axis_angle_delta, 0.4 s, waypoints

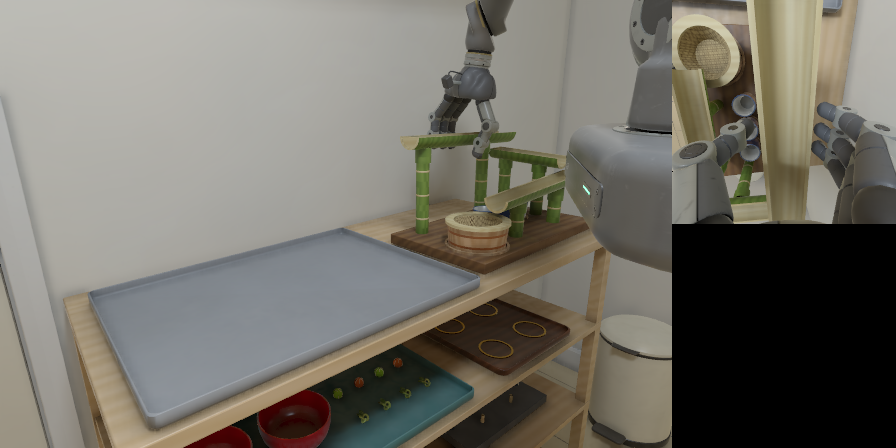R 325 -608 218, 16 1 -99, 79 -60 12, 82, tips 0 -53 176, 30 52 178, 0 52 178, -30 52 178. Base. Camera 240 513 355, 33 -90 -29, -94 -33 -4

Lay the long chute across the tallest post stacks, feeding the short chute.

position: -0.1 0.0 0.8; rotation: -0.17 -0.95 0.25 0.4; gripper: 9.9; thumb: 0.0 -1.2 0.0; index: 0.0 1.1 0.0; middle: 0.0 1.1 0.0; ring: 0.0 1.0 0.0
base: 0.0 0.0 0.0
